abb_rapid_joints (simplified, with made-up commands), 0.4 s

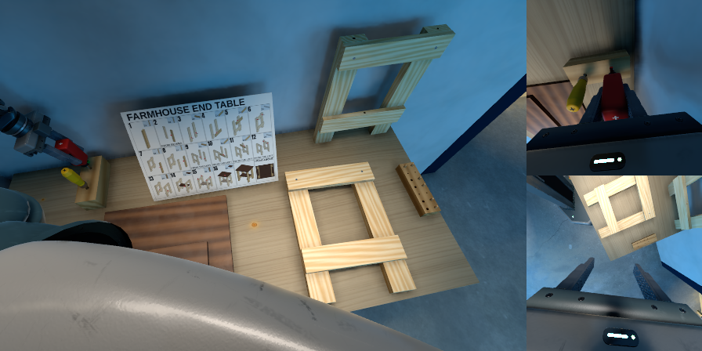R joints 112 69 -86 117 -71 108 -36, 465 -401 628, 0 1 -100, 100 -5 0, 94. L joints 54 77 -109 45 152 -54 -120, 387 792 160, 18 -25 -95, 87 50 4, 42. Torso joints 904. Base. Head 19 60. Camera 117 23 892, 47 16 -87, 32 -95 0
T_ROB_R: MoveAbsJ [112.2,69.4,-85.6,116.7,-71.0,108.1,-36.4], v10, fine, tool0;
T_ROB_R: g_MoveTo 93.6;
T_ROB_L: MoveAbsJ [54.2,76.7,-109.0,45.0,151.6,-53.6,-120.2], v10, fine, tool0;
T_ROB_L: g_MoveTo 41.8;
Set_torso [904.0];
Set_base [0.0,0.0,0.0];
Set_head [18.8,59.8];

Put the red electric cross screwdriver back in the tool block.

T_ROB_R: MoveAbsJ [112.3,69.3,-85.6,116.7,-71.0,108.1,-36.3], v10, fine, tool0;
T_ROB_L: MoveAbsJ [50.9,76.5,-104.6,44.6,149.9,-53.8,-119.8], v50, fine, tool0;
T_ROB_L: g_MoveTo 31.6;
Set_base [-0.1,0.0,0.0];
